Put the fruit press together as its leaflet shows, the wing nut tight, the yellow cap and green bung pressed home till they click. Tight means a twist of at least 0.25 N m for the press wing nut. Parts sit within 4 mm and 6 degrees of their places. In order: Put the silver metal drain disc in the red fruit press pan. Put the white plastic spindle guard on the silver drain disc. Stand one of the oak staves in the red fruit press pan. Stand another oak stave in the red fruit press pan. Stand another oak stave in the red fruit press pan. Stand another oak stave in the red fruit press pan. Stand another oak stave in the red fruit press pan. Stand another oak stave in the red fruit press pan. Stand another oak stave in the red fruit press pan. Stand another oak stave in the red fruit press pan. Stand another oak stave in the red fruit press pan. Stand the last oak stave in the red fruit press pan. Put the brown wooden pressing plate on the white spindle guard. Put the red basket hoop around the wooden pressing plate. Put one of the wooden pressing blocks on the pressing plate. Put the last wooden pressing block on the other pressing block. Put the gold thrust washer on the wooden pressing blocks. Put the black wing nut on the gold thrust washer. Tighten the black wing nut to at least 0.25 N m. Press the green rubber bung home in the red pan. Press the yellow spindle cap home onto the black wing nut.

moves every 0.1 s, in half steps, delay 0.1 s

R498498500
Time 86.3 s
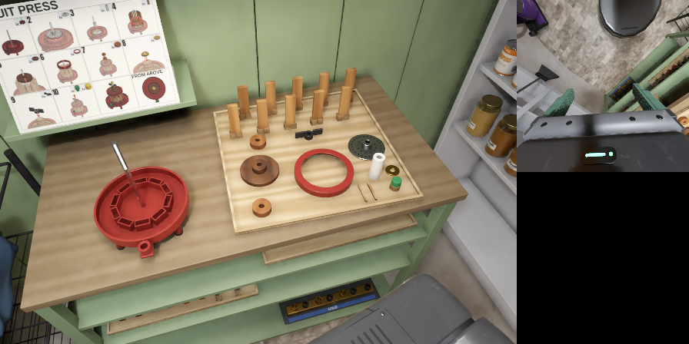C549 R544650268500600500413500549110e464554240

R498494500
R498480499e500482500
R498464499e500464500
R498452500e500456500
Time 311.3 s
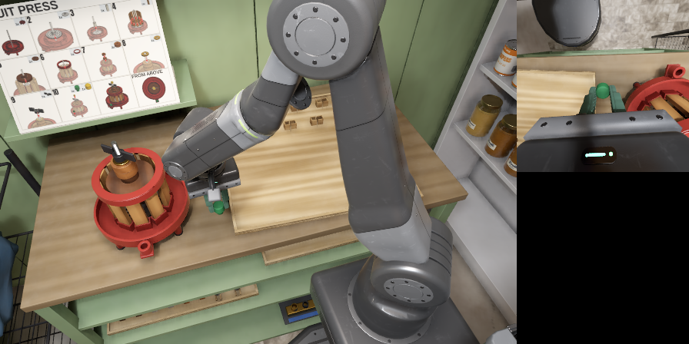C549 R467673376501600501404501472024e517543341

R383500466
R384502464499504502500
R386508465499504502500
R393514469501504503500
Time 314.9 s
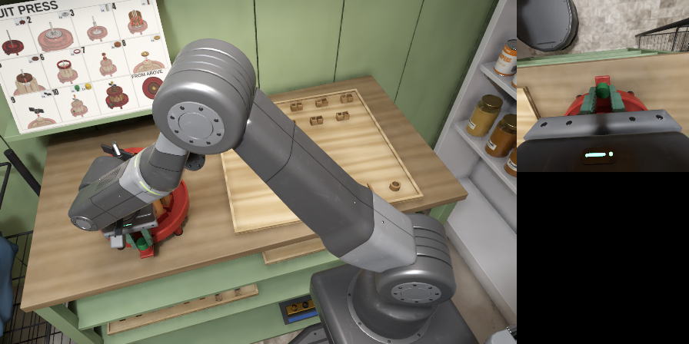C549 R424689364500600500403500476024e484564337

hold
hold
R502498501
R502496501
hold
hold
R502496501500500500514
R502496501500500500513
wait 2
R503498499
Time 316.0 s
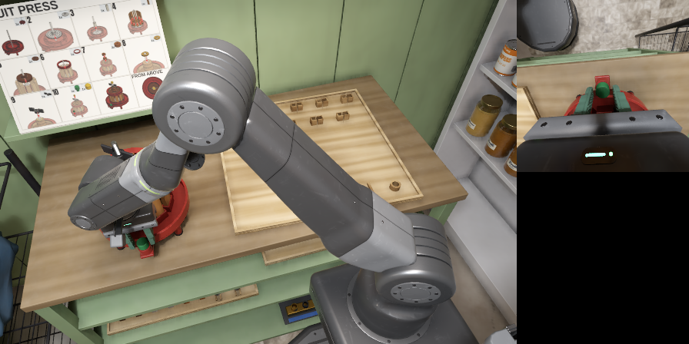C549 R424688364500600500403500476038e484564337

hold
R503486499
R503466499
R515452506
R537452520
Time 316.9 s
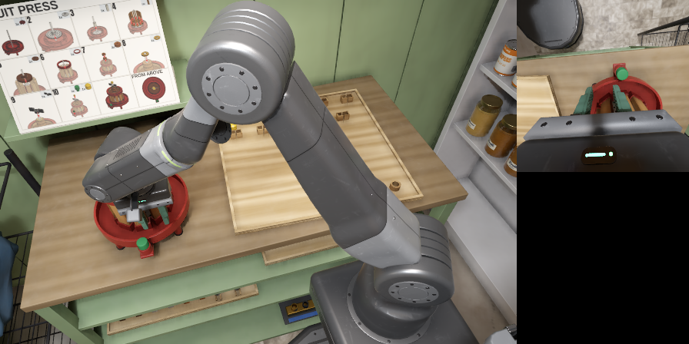C549 R437676372500600500403500476037e497554340

R568484605500500500505
R556486614
R547484618501500498503
R540484621
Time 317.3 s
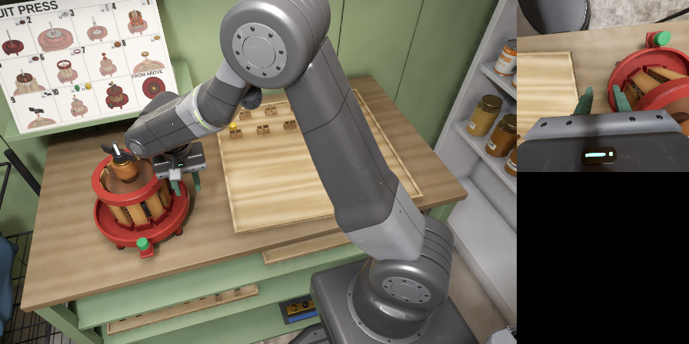C549 R452673394499600500403499476037e505552350

R535484623
R532484623
R529484624
R527486623
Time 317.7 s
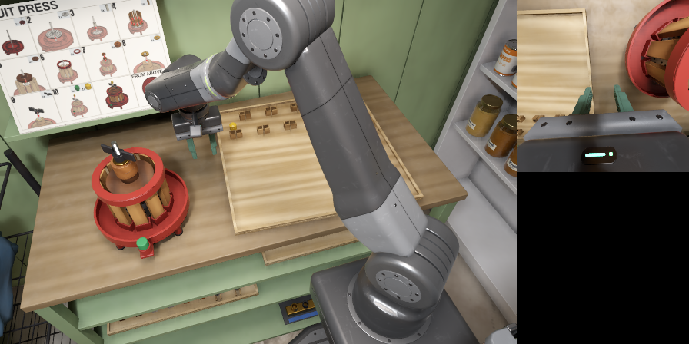C549 R460670421500600500403500476040e507555364

R526490622
R525496624
R527506623
R527520620502500501505
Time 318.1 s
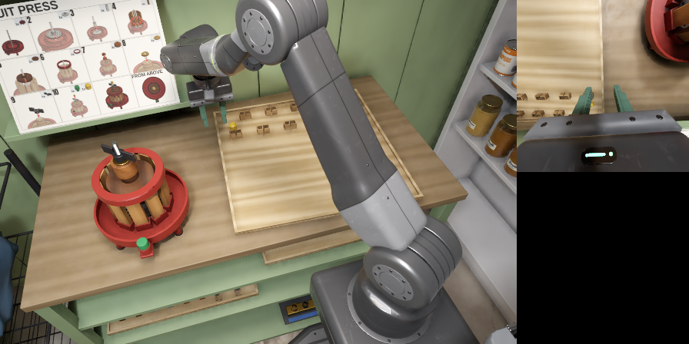C549 R466668449500600500403500476040e507564379

R524540614
R521562603
R518580580
R512594551502500501505
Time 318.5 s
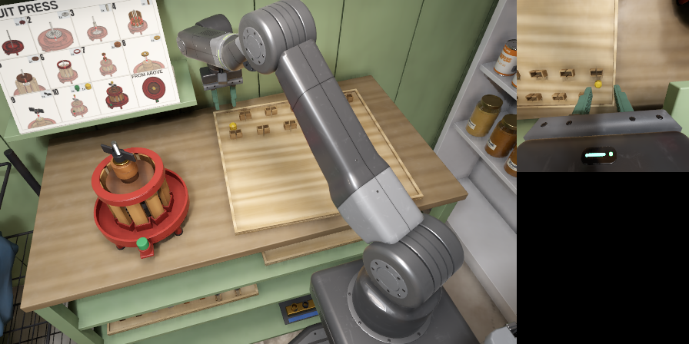C549 R471677474500600500403500476040e506581397

R507586527502500501497
R502564508
R503536499
R502512497
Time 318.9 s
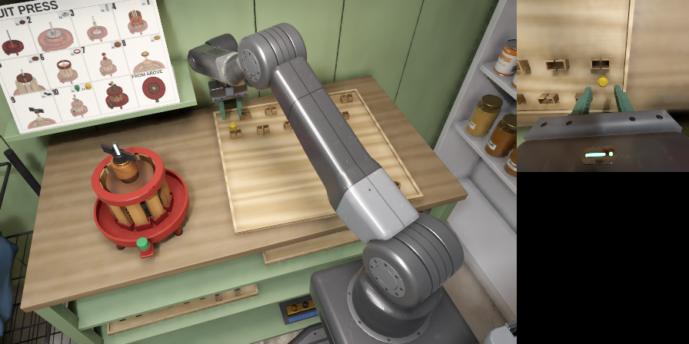C549 R472695482500600500403500476042e504595405

hold
hold
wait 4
R502498497
hold
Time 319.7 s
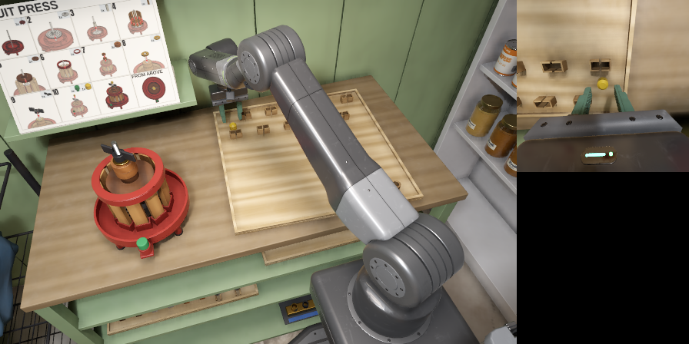C549 R473697482500600500403500476042e504596405

R501498498
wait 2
R502516497
R502532497
R503538499
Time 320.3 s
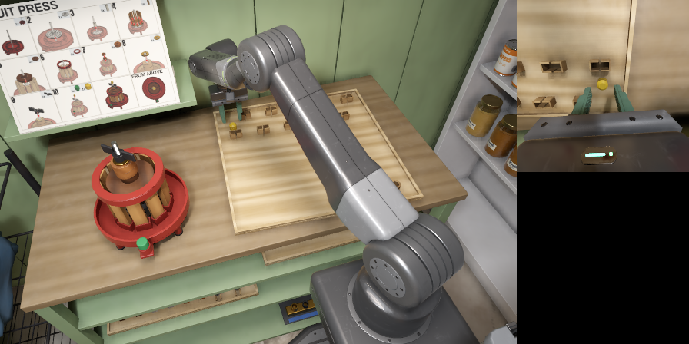C549 R472698482500600500403500476042e504596405

R502530501
R503518499
hold
hold
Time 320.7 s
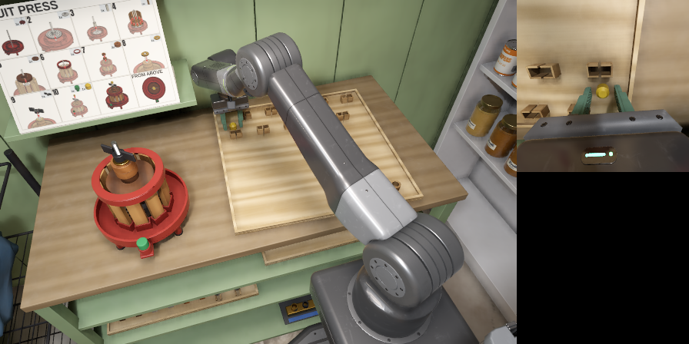C549 R472705482500600500403500476042e503600407

R501496498500500500460
R501498498500500500460
R501498498500500500460
hold
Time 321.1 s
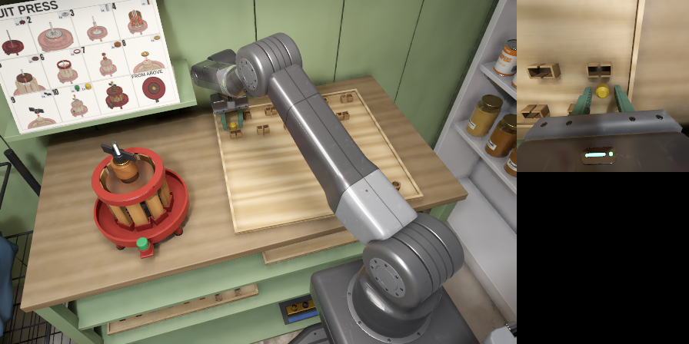C549 R472705482500600500403500476042e503600407

R504498498500500500467
hold
R501494498
R501474498
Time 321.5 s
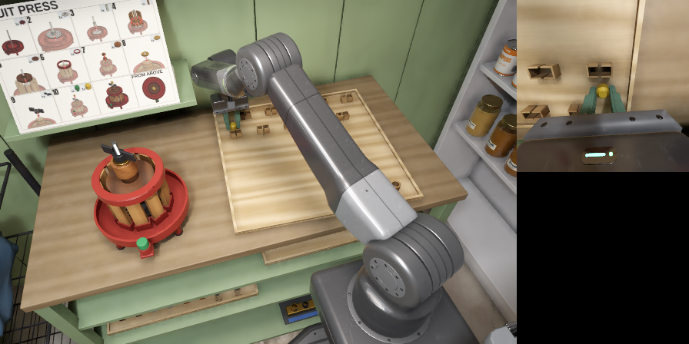C549 R473705482500600500403500476023e503600407

R500448496
R501418487
R500398472
R496398447
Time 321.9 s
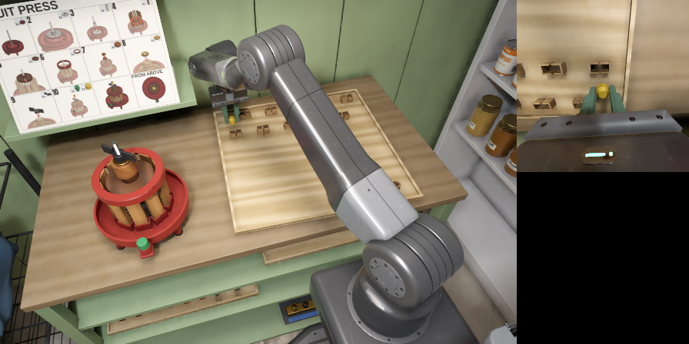C549 R472695481500600500403500476023e504593404

R489412424
R477426410
R464434404
R451440406
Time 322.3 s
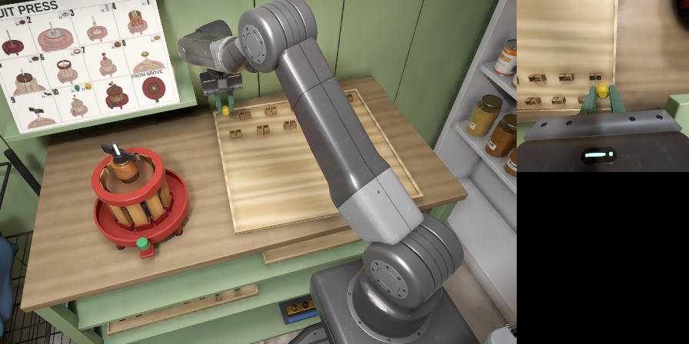C549 R469675466500600500403500476023e506575391

R443440408
R439438411
R438438412
R437438414
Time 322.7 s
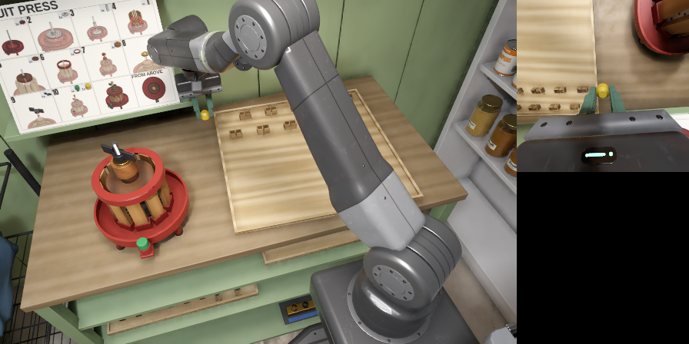C549 R457662446500600500403500476023e504564376

R436440416
R433438417
R432440418
R433440417
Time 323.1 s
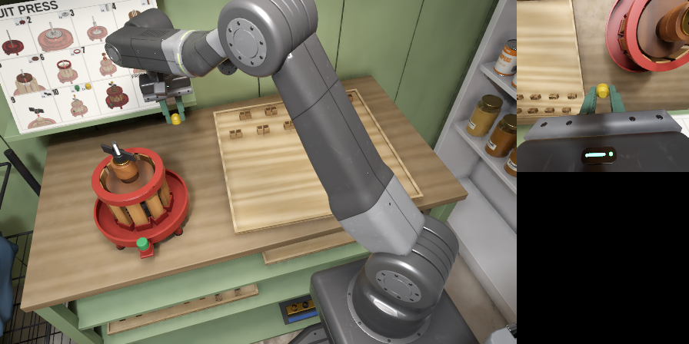C549 R442649427500600500403500476023e502559364

R431442416
R433444417
R436452420
R445466433
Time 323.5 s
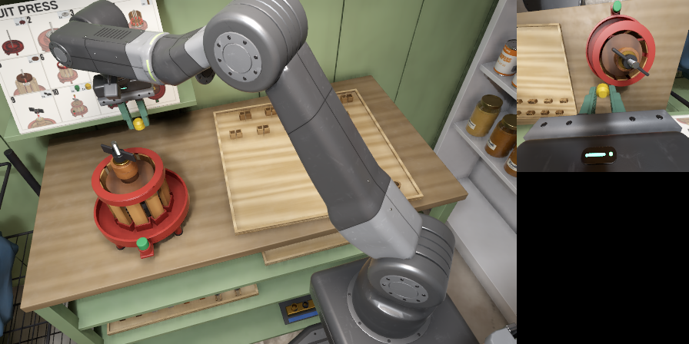C549 R426636409500600500403500476023e498557354

R459484448
R480504472
R494516490
R502512497
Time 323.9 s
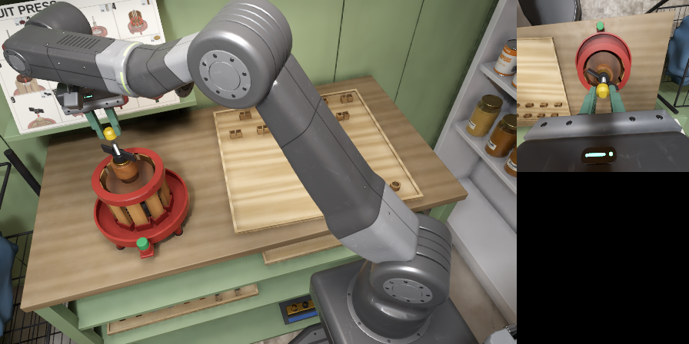C549 R416632398500600500403500476023e494559349

hold
hold
hold
hold
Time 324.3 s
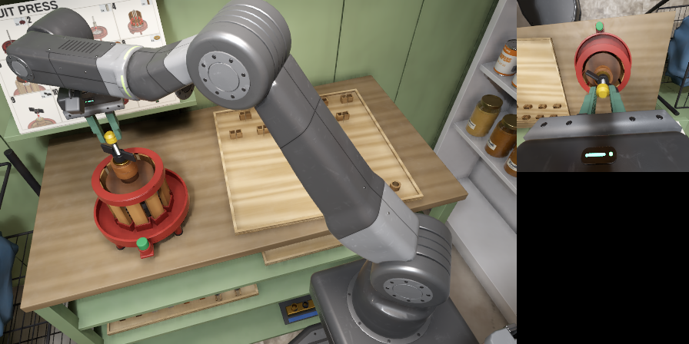C549 R416634398500600500403500476023e494559349

R502502501
R502504501
R500506500
R503508499
R503510499
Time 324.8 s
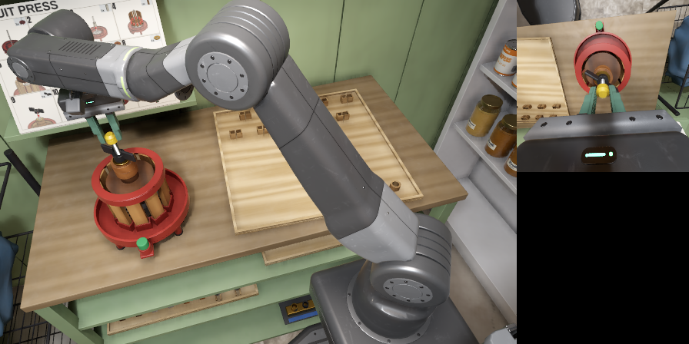C549 R416635398500600500403500476023e493559350

R503510499
R503510499
R503510499
R503508499
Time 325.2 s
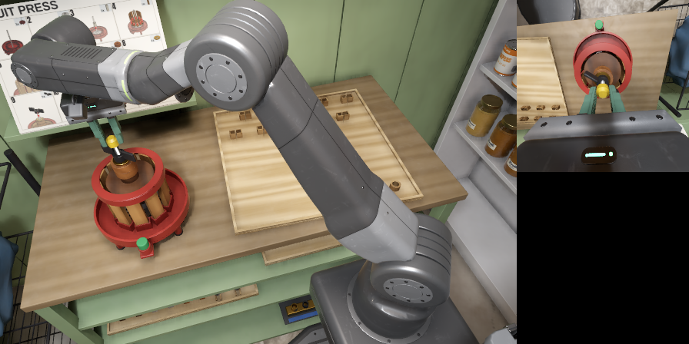C549 R416638398500600500403500476023e493560350

R503512499
R503516499
hold
hold
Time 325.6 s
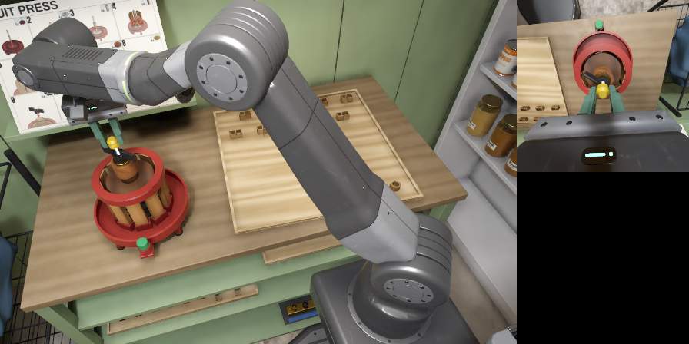C549 R416638398500600500403500476023e493560350

R501504498
R503496499
R503494499
hold
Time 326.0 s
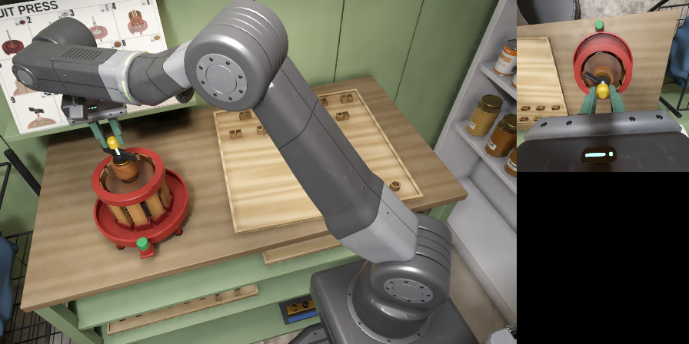C549 R416638398500600500403500476023e493560350

hold
R503498499
hold
hold
hold
R503498499500500500515
R503498499500500500513
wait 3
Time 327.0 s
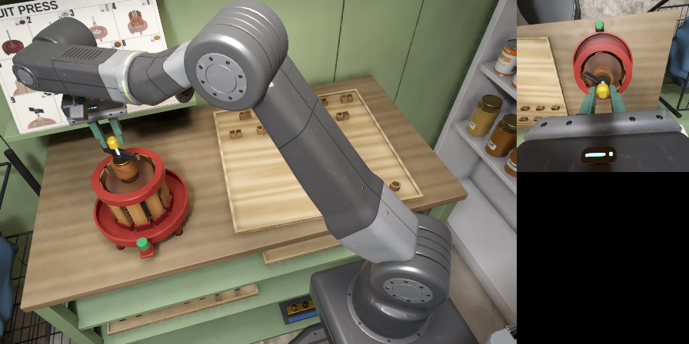C549 R416638398500600500403500476034e493560350

R504498498
R504490498
R501468498
R509452493
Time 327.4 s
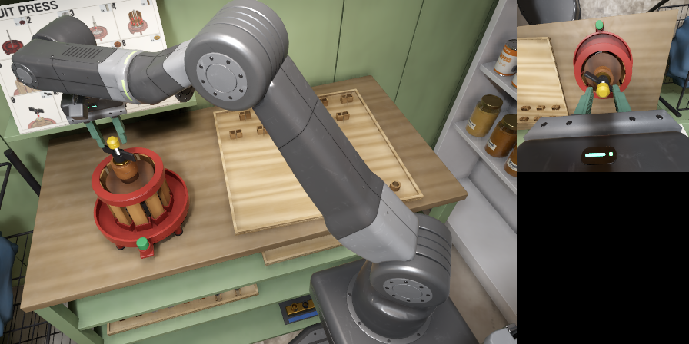C549 R416637398500600500403500476036e493559350

R525450477
R547456460500500500515
R563462444
R573470436500500500524
